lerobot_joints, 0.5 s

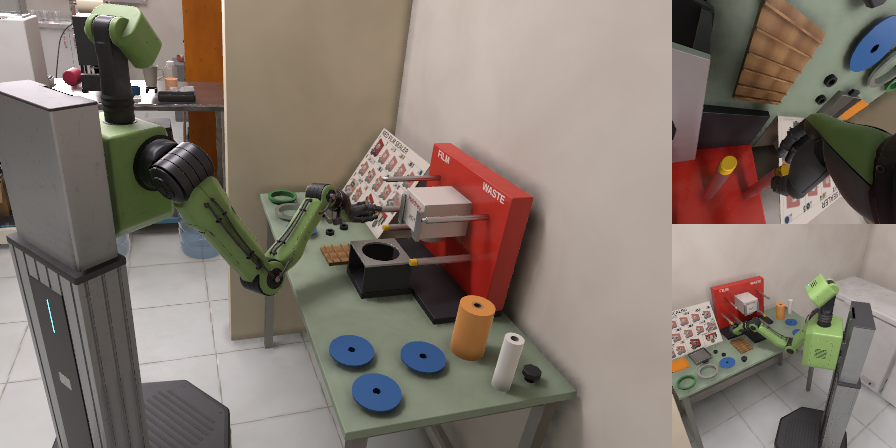R joints 23 15 103 -64 -116, 659 -331 145, 77 -64 0, 43 51 -74, 27, tips 15 26 124, 24 68 126, 6 68 125, -10 40 65. Torso joints 583. Base. Camera -576 -957 775, 76 47 -44, 56 -83 8
{"j1.pos": 22.7, "j2.pos": 15.3, "j3.pos": 102.6, "j4.pos": -63.8, "j5.pos": -115.8, "grip.pos": 28, "thumb_x.pos": 15.2, "thumb_y.pos": 25.7, "thumb_z.pos": 124.3, "index_x.pos": 24.0, "index_y.pos": 68.0, "index_z.pos": 125.6, "middle_x.pos": 6.0, "middle_y.pos": 68.0, "middle_z.pos": 124.9, "ring_x.pos": -9.9, "ring_y.pos": 40.1, "ring_z.pos": 65.4, "t1.pos": 582.9, "forward.pos": 0.0, "left.pos": 0.0, "turn_left.pos": 0.0}

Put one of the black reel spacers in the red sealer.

{"j1.pos": 20.5, "j2.pos": 15.0, "j3.pos": 108.0, "j4.pos": -71.7, "j5.pos": -98.0, "grip.pos": 28, "thumb_x.pos": 15.1, "thumb_y.pos": 26.3, "thumb_z.pos": 124.3, "index_x.pos": 23.3, "index_y.pos": 68.0, "index_z.pos": 125.6, "middle_x.pos": 6.0, "middle_y.pos": 67.3, "middle_z.pos": 125.6, "ring_x.pos": -9.9, "ring_y.pos": 40.2, "ring_z.pos": 65.6, "t1.pos": 582.9, "forward.pos": 0.0, "left.pos": 0.0, "turn_left.pos": 0.0}
